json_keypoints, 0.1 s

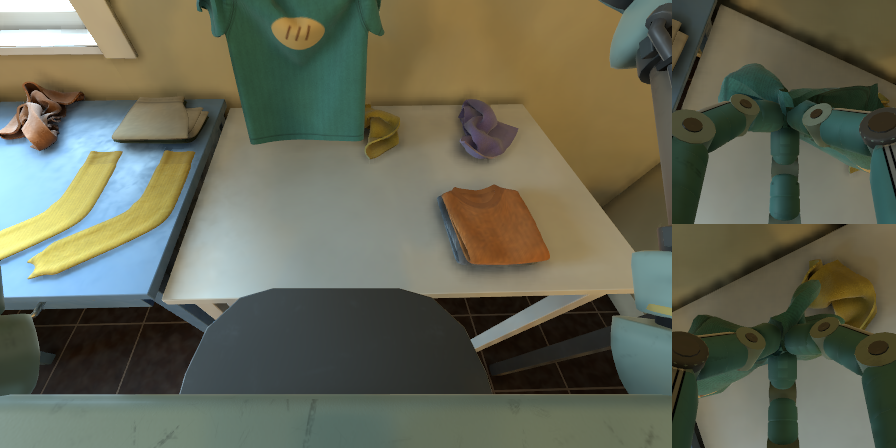R 701 -52 1155, 58 0 -82, -66 -58 -47, 2, tips 0 -10 143, 8 4 142, -7 3 142. L 699 210 1156, 57 0 -82, 67 -57 47, 1, tips 0 10 143, 7 -4 142, -7 -3 142. Base. Head 0 54. Camera 100 1 1284, 58 0 -82, 0 -100 0
{"right": {"points": [631.7, -52.0, 1253.4, 708.2, -45.2, 1160.6, 693.6, -58.0, 1150.2], "thumb": [0.0, -10.1, 143.4], "index": [8.1, 4.1, 141.7], "middle": [-7.4, 3.2, 142.0]}, "left": {"points": [629.7, 209.7, 1254.3, 705.7, 203.5, 1161.1, 691.5, 215.5, 1151.1], "thumb": [0.0, 10.0, 143.3], "index": [7.1, -3.8, 142.0], "middle": [-7.0, -3.3, 141.9]}, "base": [0.0, 0.0, 0.000], "head": [0.000, 0.948]}

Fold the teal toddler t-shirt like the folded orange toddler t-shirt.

{"right": {"points": [623.9, -49.2, 1233.6, 708.8, -35.1, 1146.7, 677.4, -62.5, 1124.4], "thumb": [0.0, 14.6, 125.8], "index": [-20.2, -11.8, 116.2], "middle": [22.7, -13.2, 114.0]}, "left": {"points": [621.6, 213.0, 1234.1, 707.0, 198.9, 1147.5, 674.0, 226.7, 1124.3], "thumb": [0.0, -15.0, 125.2], "index": [-22.8, 13.0, 114.1], "middle": [22.9, 13.5, 114.0]}, "head": [0.001, 0.948]}
